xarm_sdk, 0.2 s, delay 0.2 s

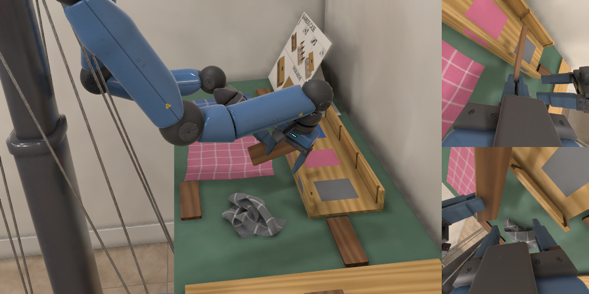R 473 -2 135, -30 33 -90, 73 -53 -44, 71. L 448 97 136, 61 -28 -74, 23 -83 50, 9. Base. Camera 280 -1188 825, 3 88 -47, 100 -7 -7
right.set_servo_cartesian([473.3, -2.1, 134.9, -154.1, -4.9, 51.9])
right.set_gripper_position(643)
left.set_servo_cartesian([448.0, 97.1, 136.5, 145.8, -26.0, 32.0])
left.set_gripper_position(82)
base.move(0.0, 0.0, 0.0)

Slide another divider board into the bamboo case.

right.set_servo_cartesian([510.0, -56.4, 119.2, -164.4, -5.3, 66.7])
left.set_servo_cartesian([520.9, 100.6, 133.6, 162.9, -29.6, 16.3])
left.set_gripper_position(0)
base.move(0.0, 0.1, 0.0)
